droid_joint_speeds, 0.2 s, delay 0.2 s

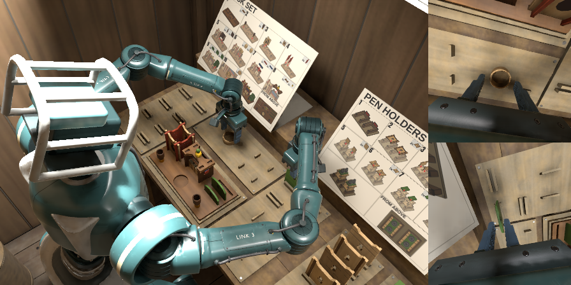R joints 82 34 -82 74 83 -92 -45, 560 -214 102, 0 0 -100, -99 10 0, 20. L joints 91 13 -108 68 -82 74 -133, 545 64 42, 0 0 -100, 11 99 0, 62. Torso joints 369. Base. Camera -95 -573 1191, 40 45 -80, 74 -67 -1

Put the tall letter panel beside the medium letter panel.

[-0.08, -0.02, -0.01, -0.04, -0.05, 0.08, -0.02, 0.82, 0.00, 0.00, 0.00, 0.00, 0.00, 0.00, 0.00, 0.43, 0.000, 0.000, 0.000, 0.00]
